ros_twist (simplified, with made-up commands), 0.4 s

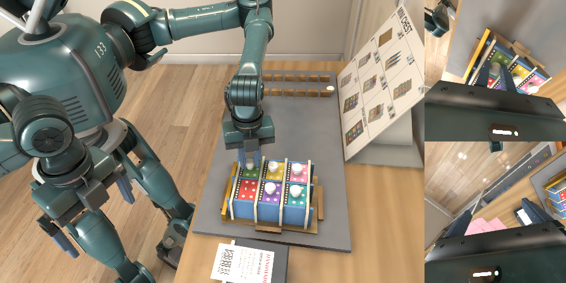R 373 -195 257, 0 0 -100, 0 100 0, 110. L 430 160 105, 1 -1 -100, 74 67 0, 23. Base. Camera 749 -303 706, -50 54 -68, 79 60 -11

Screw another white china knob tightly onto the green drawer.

right_twist: {linear: {x: 0.000, y: 0.000, z: 0.000}, angular: {x: 0.00, y: 0.00, z: 0.00}}
right_gripper: {position: 0.110}
left_twist: {linear: {x: 0.000, y: 0.000, z: 0.000}, angular: {x: 0.01, y: 0.00, z: -0.07}}
left_gripper: {position: 0.038}
cmd_vel: {linear: {x: 0.000, y: 0.000}, angular: {z: 0.000}}
